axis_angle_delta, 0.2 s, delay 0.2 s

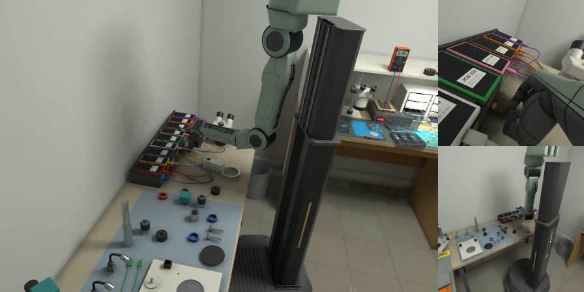R 399 -372 776, 27 -8 -96, -28 -96 0, 0, tips 22 46 128, 25 64 131, 8 53 78, -13 51 70. Base. Camera 406 1177 1745, -9 -85 -52, -100 7 6

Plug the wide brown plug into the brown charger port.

position: 0.7 -0.3 -0.1; thumb: 0.1 0.4 -0.2; index: 0.1 -0.3 -0.2; middle: 0.0 0.0 0.0; ring: 0.0 0.0 0.0
base: 0.0 0.0 0.0
